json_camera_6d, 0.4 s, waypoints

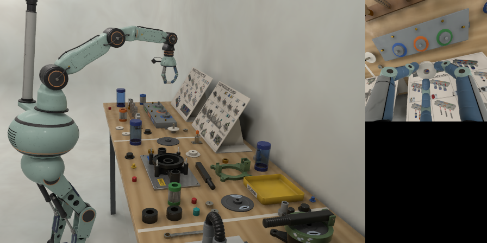R -91 -248 2159, -5 96 29, 49 -23 84, 38, tips 0 -26 147, 24 14 146, -24 13 146. Base. Camera 641, 5 -95 -30
{"arm": {"position": [-0.091, -0.248, 2.159], "rotation": [-0.869, -0.187, 0.458, 0.492, -0.229, 0.840], "gripper": 0.038, "thumb": [0.000, -0.026, 0.147], "index": [0.024, 0.014, 0.146], "middle": [-0.024, 0.013, 0.146]}, "base": [0.000, 0.000, 0.000]}

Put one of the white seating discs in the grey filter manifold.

{"arm": {"position": [-0.090, -0.247, 2.157], "rotation": [-0.869, -0.189, 0.457, 0.492, -0.229, 0.840], "gripper": 0.023, "thumb": [0.000, -0.021, 0.145], "index": [0.017, 0.010, 0.144], "middle": [-0.018, 0.009, 0.144]}, "base": [-0.003, 0.035, 0.038]}
